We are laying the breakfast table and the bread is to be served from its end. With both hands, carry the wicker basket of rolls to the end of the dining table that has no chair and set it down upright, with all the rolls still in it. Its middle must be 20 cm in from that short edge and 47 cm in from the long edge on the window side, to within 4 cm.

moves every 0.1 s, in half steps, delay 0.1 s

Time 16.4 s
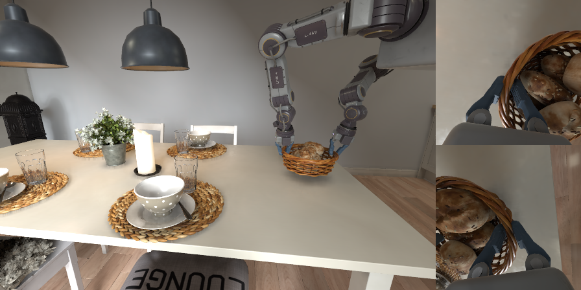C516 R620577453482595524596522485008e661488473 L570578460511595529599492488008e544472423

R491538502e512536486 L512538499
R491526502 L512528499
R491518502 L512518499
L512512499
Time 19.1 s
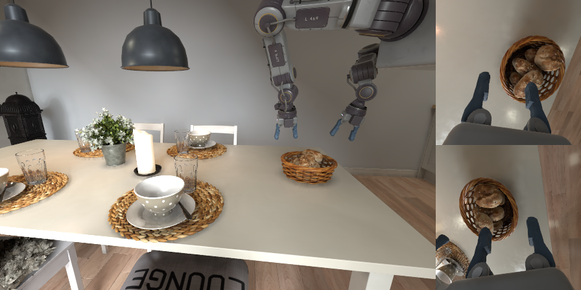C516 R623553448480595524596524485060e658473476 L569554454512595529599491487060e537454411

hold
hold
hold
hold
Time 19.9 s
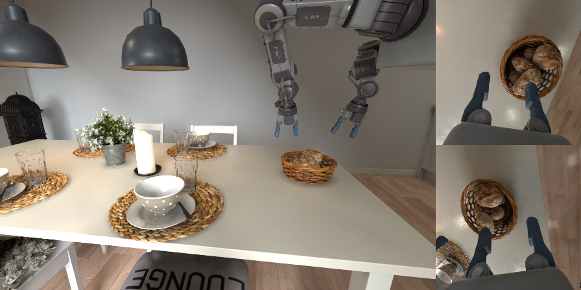C516 R624551448481595524596523485060e657471476 L569552454512595529599491487060e537453410

hold
hold
hold
hold
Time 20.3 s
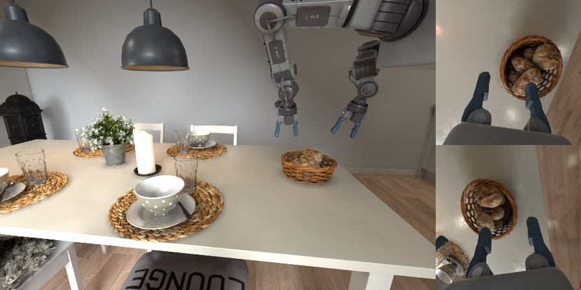C516 R624551448481595524596523485060e657471476 L569552454512595529599491487060e537453410

done
